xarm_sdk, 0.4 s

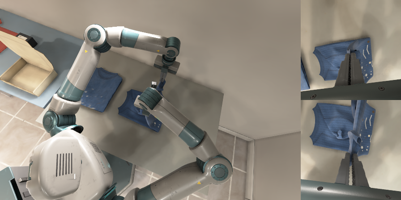R 455 30 281, 15 9 -98, 51 -86 0, 7. L 657 148 280, 0 -1 -100, 51 -86 1, 2. Base. Camera 250 -128 983, 33 27 -90, 78 -62 10
right.set_servo_cartesian([455.0, 30.0, 281.1, 179.8, -10.2, 30.4])
right.set_gripper_position(46)
left.set_servo_cartesian([657.2, 148.1, 279.8, 179.5, 0.2, 30.4])
left.set_gripper_position(15)
base.move(0.0, 0.0, 0.0)

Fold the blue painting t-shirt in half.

right.set_servo_cartesian([454.9, 28.7, 281.2, 180.1, -10.2, 30.4])
right.set_gripper_position(50)
left.set_servo_cartesian([657.3, 146.8, 280.7, 179.8, 0.1, 30.5])
left.set_gripper_position(0)
base.move(0.6, -1.1, 0.0)
